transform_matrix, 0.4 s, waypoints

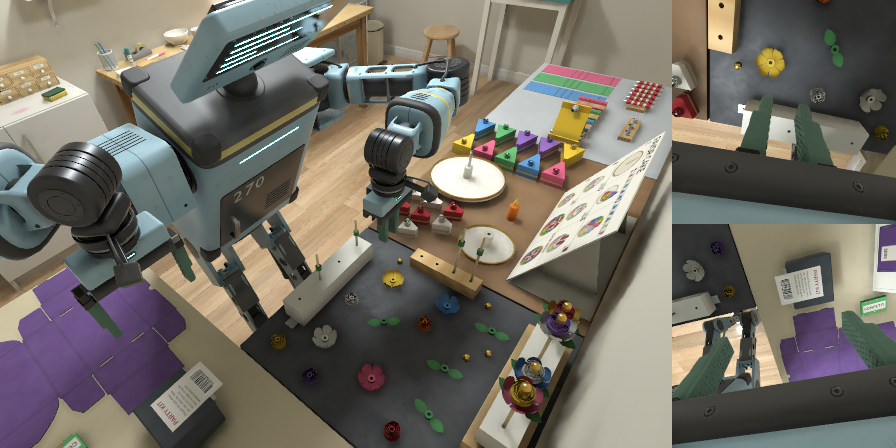R 321 -381 364, 0 0 -100, 0 -100 0, 110. L 418 69 199, 1 0 -100, 1 -100 0, 24. Base. Camera 772 -450 819, -51 52 -68, 76 65 -7
right matrix: 1.000 0.000 0.003 0.321 0.000 -1.000 0.002 -0.381 0.003 -0.002 -1.000 0.364; gripper: 0.110
left matrix: 1.000 0.007 0.011 0.418 0.007 -1.000 0.002 0.069 0.011 -0.002 -1.000 0.199; gripper: 0.024
base: 0.000 0.000 0.000

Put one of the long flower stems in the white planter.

right matrix: 1.000 0.000 0.002 0.321 0.000 -1.000 0.001 -0.381 0.002 -0.001 -1.000 0.364
left matrix: 1.000 0.006 -0.001 0.536 0.006 -1.000 0.009 0.183 -0.001 -0.009 -1.000 0.213
